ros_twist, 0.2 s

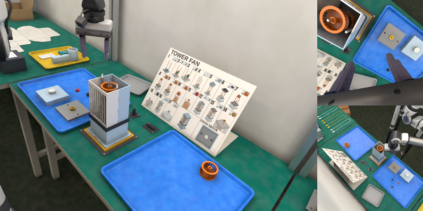R 580 5 286, 1 1 -100, -54 84 0, 66. Base. Camera 36 -550 607, 74 38 -56, 52 -84 13

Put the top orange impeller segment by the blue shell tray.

twist: {linear: {x: -0.090, y: -0.219, z: -0.002}, angular: {x: 0.01, y: -0.02, z: -0.20}}
gripper: {position: 0.066}
cmd_vel: {linear: {x: 0.000, y: 0.000}, angular: {z: 0.00}}
